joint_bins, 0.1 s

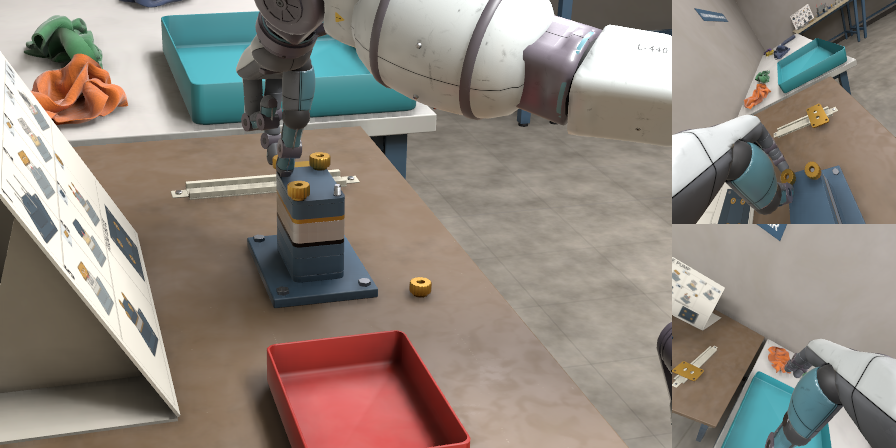R joints 29 106 -4 127 85 -58 42, 545 -429 444, 0 0 -100, 100 0 0, 119, tips 21 -14 152, 30 130 154, 6 130 155. L joints 66 37 -51 90 78 -69 -33, 738 120 134, -1 1 -100, -35 94 1, 7, tips 19 -37 153, 24 -75 154, 9 -55 82. Torso joints 525. Camera 837 1342 585, -12 -91 -40, -99 13 1

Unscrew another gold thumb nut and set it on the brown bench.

130 128 127 128 129 128 128 255 128 128 128 128 128 128 128 128 128 122 127 134 138 101 126 168 0 128 128 128 128 128 128 128 128 128 127
